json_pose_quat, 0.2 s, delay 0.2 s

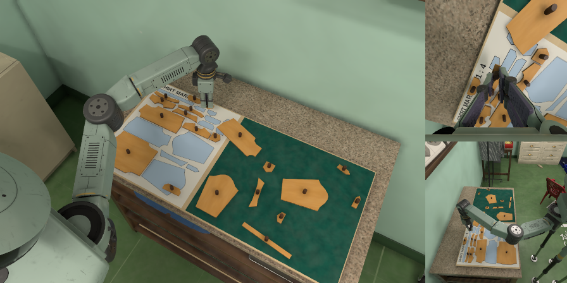R 842 92 80, -1 0 -100, -84 -54 1, 11. Base. Camera 209 -412 1042, 44 33 -84, 59 -81 -2
{"arm": {"position": [0.842, 0.092, 0.080], "rotation": [0.002, 0.877, -0.481, -0.005], "gripper": 0.011}, "base": [0.000, 0.000, 0.000]}

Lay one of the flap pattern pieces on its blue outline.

{"arm": {"position": [0.849, 0.087, 0.071], "rotation": [-0.001, 0.853, -0.521, -0.001], "gripper": 0.000}}
